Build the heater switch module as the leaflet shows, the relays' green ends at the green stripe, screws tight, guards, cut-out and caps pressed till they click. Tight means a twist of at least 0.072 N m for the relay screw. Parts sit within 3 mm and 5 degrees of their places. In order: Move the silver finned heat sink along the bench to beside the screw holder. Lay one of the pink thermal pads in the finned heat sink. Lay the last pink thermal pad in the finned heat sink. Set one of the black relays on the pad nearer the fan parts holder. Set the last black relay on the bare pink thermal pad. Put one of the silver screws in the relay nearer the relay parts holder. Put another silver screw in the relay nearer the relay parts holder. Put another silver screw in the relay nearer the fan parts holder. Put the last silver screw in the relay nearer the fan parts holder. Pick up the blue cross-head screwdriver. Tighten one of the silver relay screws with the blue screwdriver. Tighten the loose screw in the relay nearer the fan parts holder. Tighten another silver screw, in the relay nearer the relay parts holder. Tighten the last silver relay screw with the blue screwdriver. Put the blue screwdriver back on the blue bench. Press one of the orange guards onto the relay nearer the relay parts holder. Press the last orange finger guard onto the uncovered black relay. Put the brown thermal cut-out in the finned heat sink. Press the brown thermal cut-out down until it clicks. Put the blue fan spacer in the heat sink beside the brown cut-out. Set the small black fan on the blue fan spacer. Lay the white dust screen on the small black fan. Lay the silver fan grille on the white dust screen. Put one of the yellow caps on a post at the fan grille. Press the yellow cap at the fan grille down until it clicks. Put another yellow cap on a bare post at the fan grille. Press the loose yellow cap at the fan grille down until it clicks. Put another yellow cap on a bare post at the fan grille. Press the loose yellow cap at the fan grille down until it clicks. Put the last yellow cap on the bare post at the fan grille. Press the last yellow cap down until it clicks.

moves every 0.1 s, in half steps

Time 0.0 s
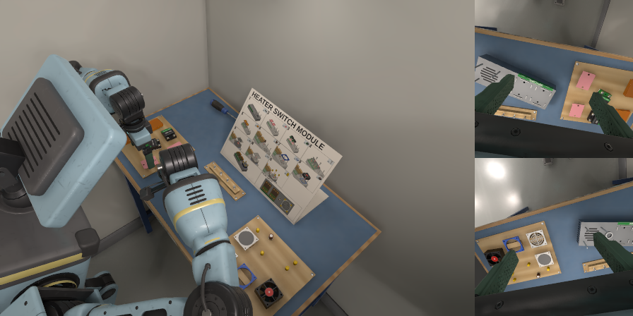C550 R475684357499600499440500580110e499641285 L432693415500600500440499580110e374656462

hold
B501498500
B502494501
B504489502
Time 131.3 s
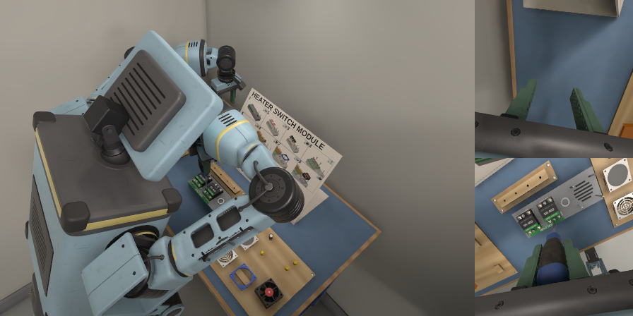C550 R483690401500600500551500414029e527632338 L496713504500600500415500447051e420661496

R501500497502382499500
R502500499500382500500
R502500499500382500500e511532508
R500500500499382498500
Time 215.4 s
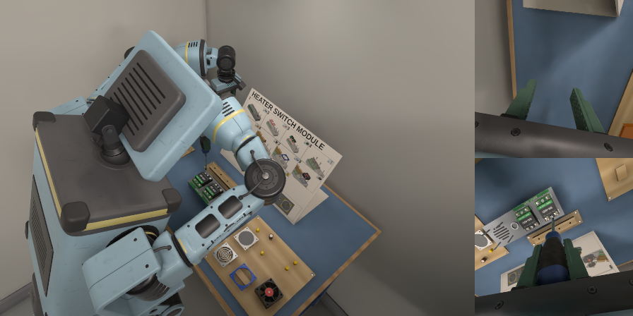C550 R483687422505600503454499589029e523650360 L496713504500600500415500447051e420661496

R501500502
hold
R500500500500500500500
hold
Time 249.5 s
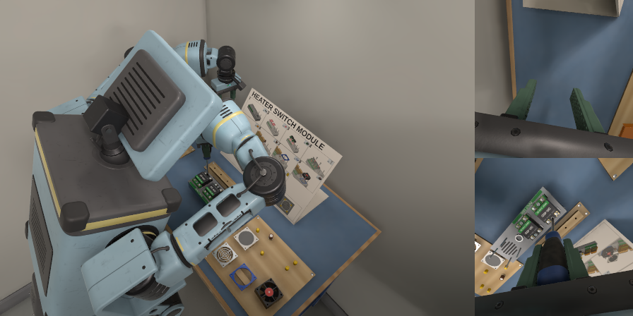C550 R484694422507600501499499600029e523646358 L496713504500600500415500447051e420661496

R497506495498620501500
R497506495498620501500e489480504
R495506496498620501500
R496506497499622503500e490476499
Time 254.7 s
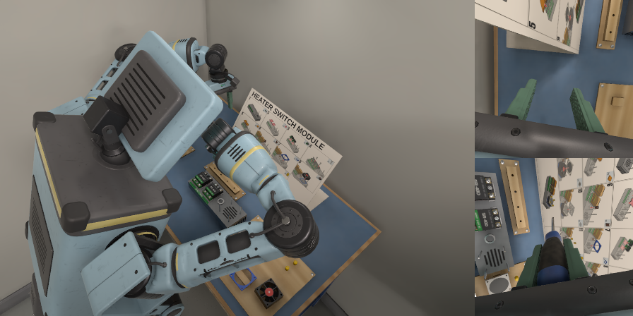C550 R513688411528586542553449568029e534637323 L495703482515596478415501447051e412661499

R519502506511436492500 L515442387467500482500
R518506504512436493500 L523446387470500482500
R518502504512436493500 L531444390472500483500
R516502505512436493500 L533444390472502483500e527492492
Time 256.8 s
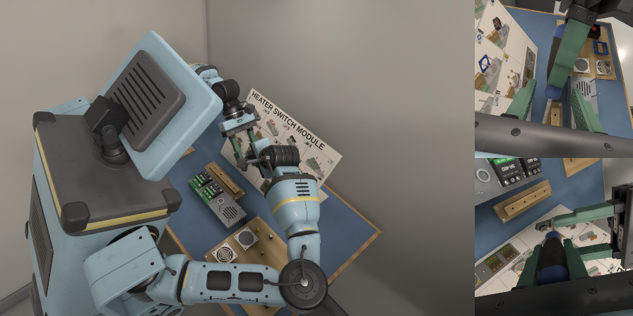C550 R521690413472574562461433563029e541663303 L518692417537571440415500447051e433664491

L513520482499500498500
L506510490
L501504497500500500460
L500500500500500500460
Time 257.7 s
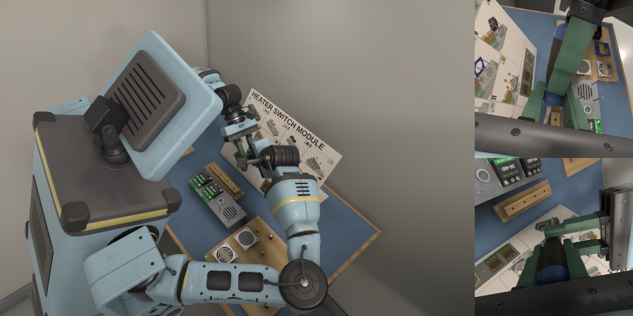C550 R521690413472574562461433563029e541663303 L519695414537571440415500447027e435666489

hold
hold
hold
R501498497
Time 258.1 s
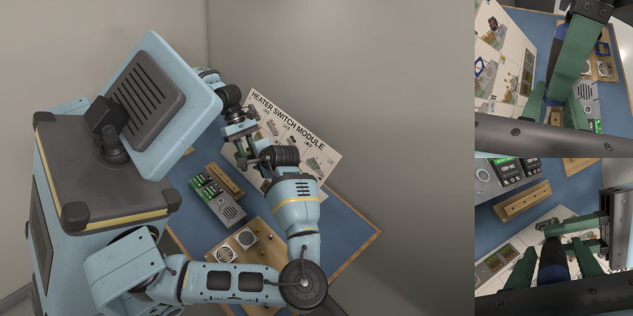C550 R521690413472574562461433563052e541663303 L519695414537571440415500447027e435666489

R504488491
R509476479 L500498500
R515458465
R521446454 L496500502500502500500
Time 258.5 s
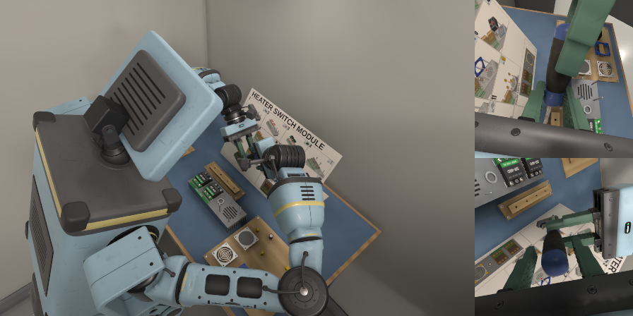C550 R523683407472574562461433563052e540661299 L519695414537571440415500448027e435666489

R519452460 L484504509503510501500
R514468472497500499500e494482481 L467510518506520499500
R508494477495500498500 L439518534511536499500
R505516472488500495500 L412526548515552499500e458512523
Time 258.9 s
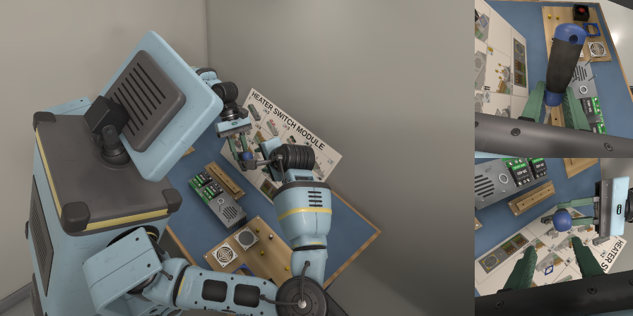C550 R526679400473576560460435565052e539658294 L509698420525574438406504466027e431668492

R510542451477500492500 L398530556520562498500e455508522
R516558430469502485500 L393532559521566500500e456508520
R518570412463502482500 L394532560521566500500e455508518
R519576405458502482500 L393532563521568500500e457504517
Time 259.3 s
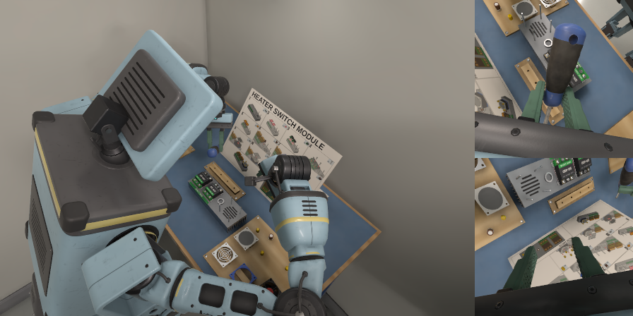C550 R530692384483590540455457578052e537657288 L486705433497583444401507515027e421670497

R520578404458502482500 L394532565521568500500e460502515
R520576404458502482500 L401532568520566498500e459504513
R519568410461502483500 L421532576518566495500e462502510
R516558421465500485500 L445532583516566491500
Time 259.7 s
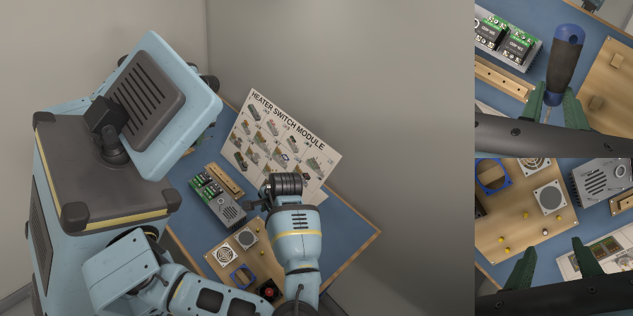C550 R534707364496599511452488587052e535659282 L467711448477590463421505561027e411671500

R513544440474500489500 L477532595512568489500
R508528464483500494500 L506532602508566486500
R505512484 L529530607506566481500
R500504496497500499500 L540530610505566479500
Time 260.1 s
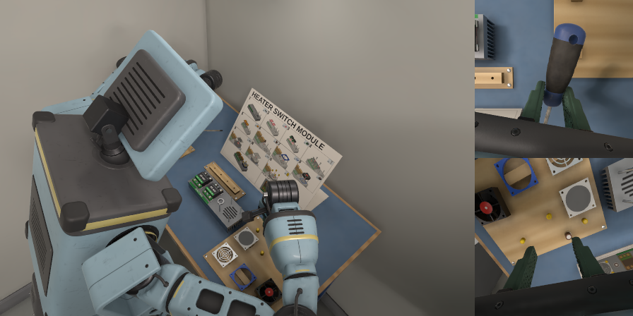C550 R535713357500600500452499588052e535660280 L468717467473594478454508589027e409673500

L545532610505566479500e512502498
L547530611505566479500e512500498
L548530613504566477500e514504497
L550530612504566477500e513506495
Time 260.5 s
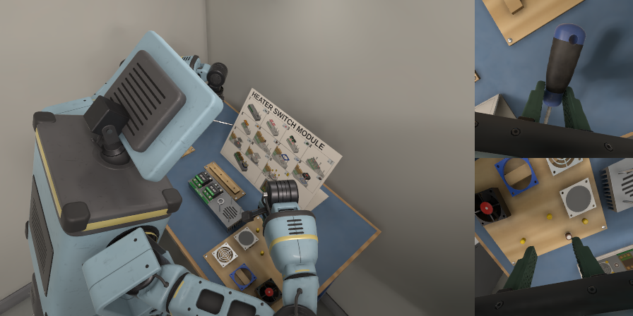C550 R535713357500600500452500588052e535661280 L478724491480598490503510599027e412674499

L549530610504566477500e518506495
L549530610504566477500e519508494
L548528608505566479500e527508492
L548528599505560479500e534508488
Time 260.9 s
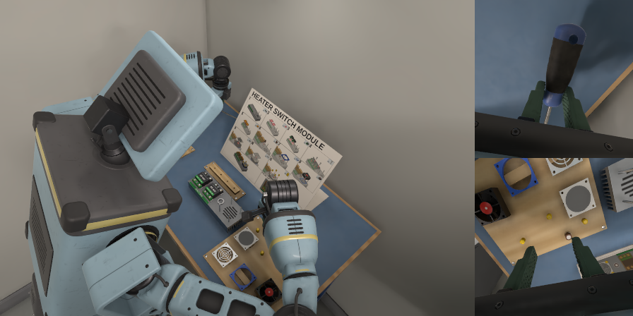C550 R535713357500600500452500588052e535661280 L489731517495600498556505583027e417676498

L534540570503542485500
L518550536504522491500
L508546514
L503530505502502499500
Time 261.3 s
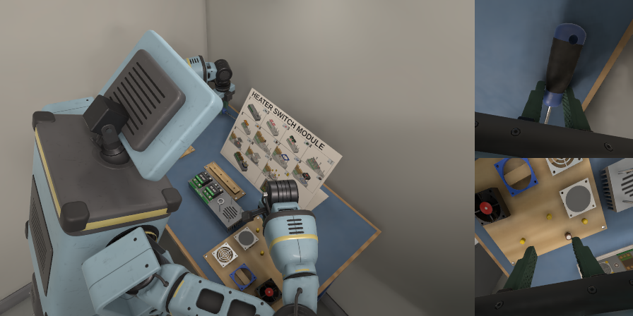C550 R535713357500600500452500588052e535660280 L492741525500600500568500574027e421680496

L501516502
hold
hold
hold
L500504500499500498522
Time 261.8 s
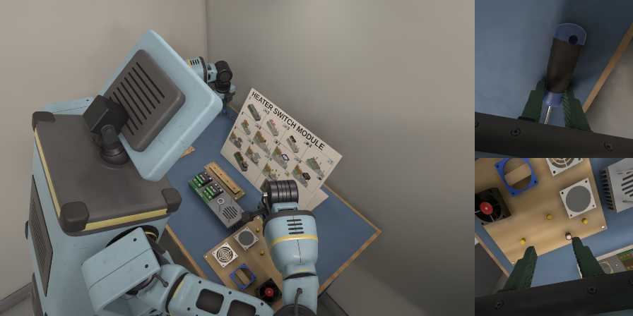C550 R535713357500600500452500588052e535660280 L492741525500600501568500574027e421681496

hold
hold
L502498499
L502490499
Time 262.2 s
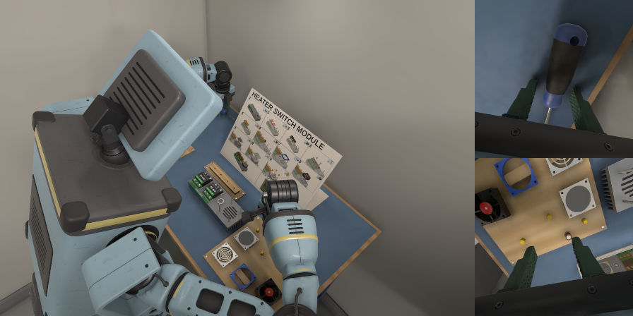C550 R535713357500600500452500588052e535660280 L492742525500600500568500574049e421681496

L500474500
L498450492
L495426475
L492426448
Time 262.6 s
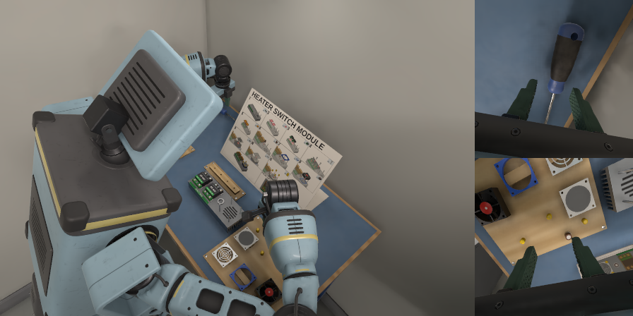C550 R535713357500600500452500588052e535660280 L492732522501600500568499573049e419677497

L486448412e462476514
L481468387
L479474379
L481474378
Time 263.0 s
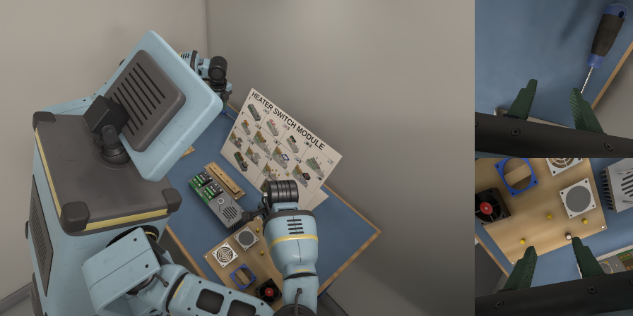C550 R535713357500600500452500588052e535661280 L489722500501600501568499573049e411674499

L481476378
L480478381496500502500e506490499
L480478381e516486496
L481476383
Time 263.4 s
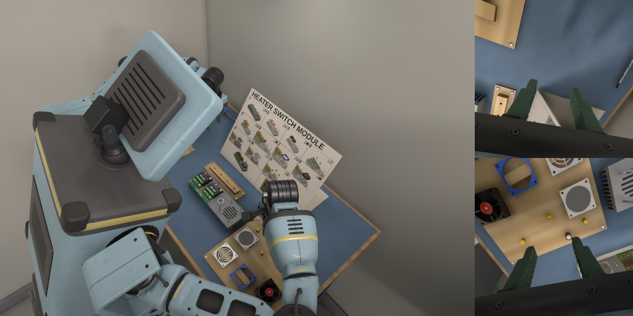C550 R535713357500600500452500588052e535660280 L484717474500600501568499573049e412672499

L483476386
L485484406
L490488437
L495494466
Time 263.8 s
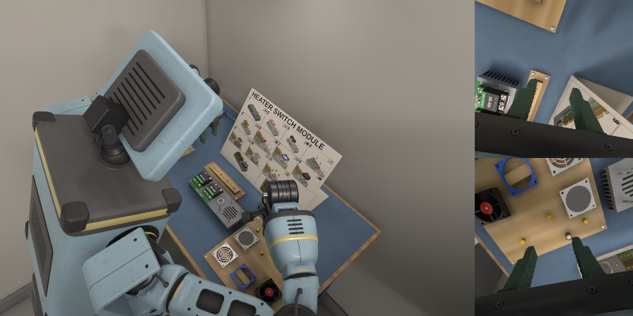C550 R535713357500600500452500588052e535660280 L481713455500600500568499574049e418670497

L498498488
hold
L500500500
hold
B499498501
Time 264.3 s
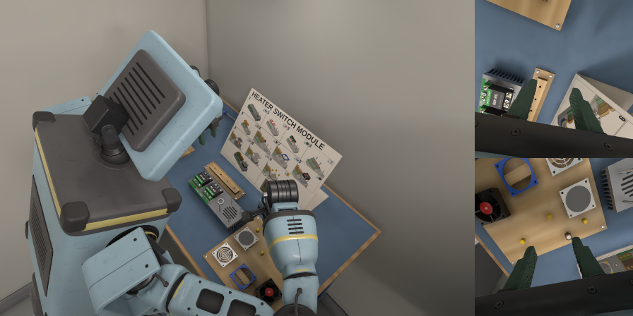C550 R535713357500600500452500588052e535660280 L481713453500600500568500573049e419670497

B498495502
B496489504
B494483507
B492478509
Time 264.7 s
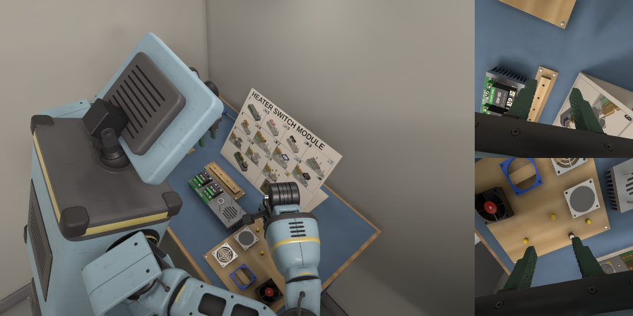C550 R536713354500600500451500587052e537660277 L481713450500600500567500574049e418670493

B490474511
B488470512
B487467514
B487465514
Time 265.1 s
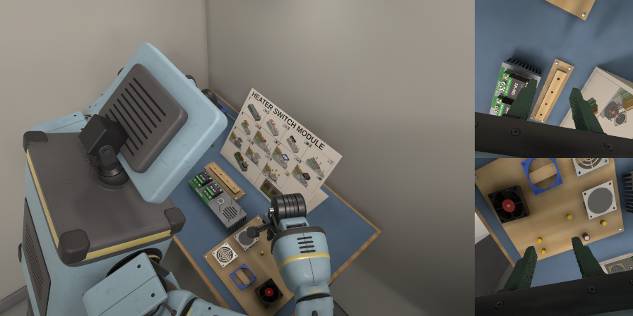C550 R538713347500600500448500586052e542660268 L480713440500600500565500576049e416670480

B487464515
B487465515
B487466514
B488468513
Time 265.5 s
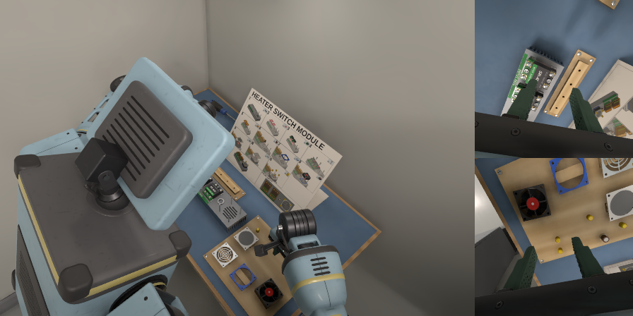C550 R542713336500600500445500583052e549660258 L480713427500600500561500579049e414670463

L500500500 B489470512
B490474511
B492479509
B494484507
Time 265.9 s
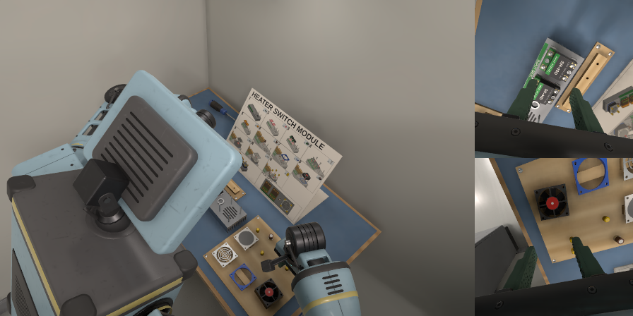C550 R546713326500600500441499581052e555660251 L480713415500600500558500581049e413670451

B496489505
B498495502
hold
R499500503
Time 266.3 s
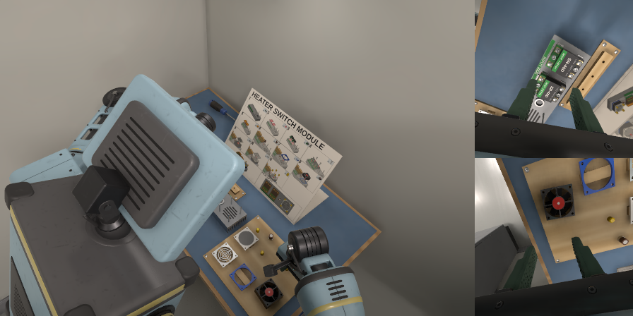C550 R546713325500600500441500581052e557660249 L480713413500600500557500582049e413670448

hold
hold
hold
hold
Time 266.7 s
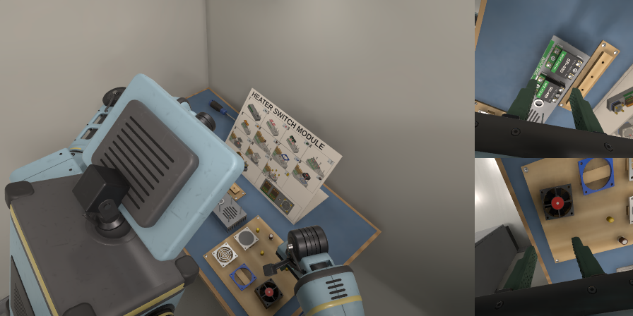C550 R546713325500600500441500581052e556660249 L480713413500600500557500582049e413670448

hold
L491502512500494500517
L480504529500486500500
L462508555500476500500
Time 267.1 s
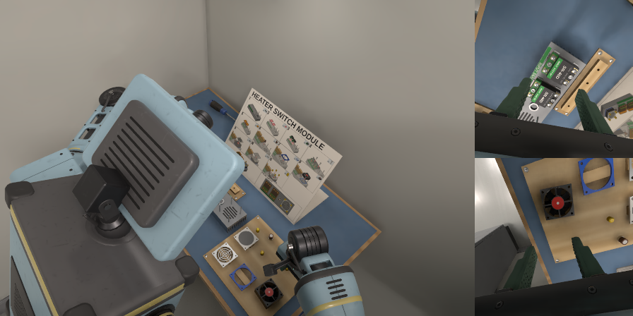C550 R546713325500600500441500581052e556660249 L477713417500600500551500586066e409671449

L444514576500466500500
L434516591500460500500
L430516598500456500500
L430514598500456500500e409498493
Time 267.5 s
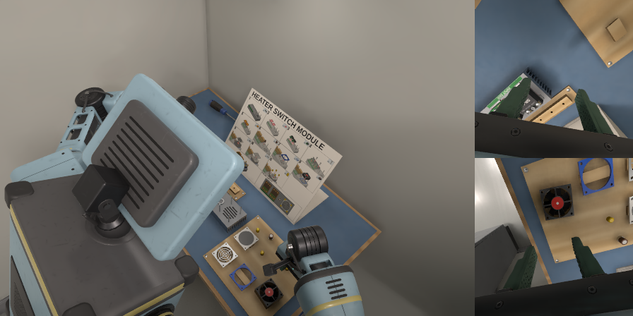C550 R546713325500600500441500581052e556660249 L464716434500600500527500596066e390673450

L430516598500456500500e414496488
L429516596500456500500e423498485
L429518599501456502500
L430516598501456502500
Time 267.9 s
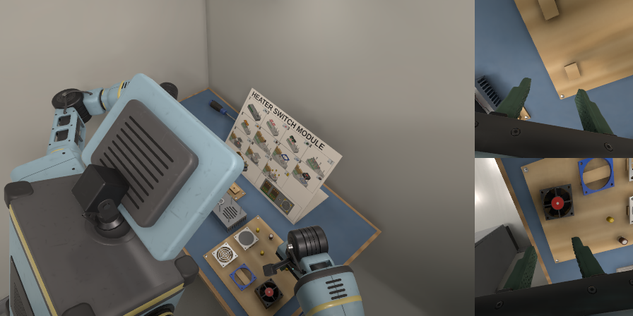C550 R546713325500600500441500581052e556660249 L447720458500600500489500599066e373672447

L432514597500456500500
L430516598502454499500
L430516598502456499500
L429516599500456500500
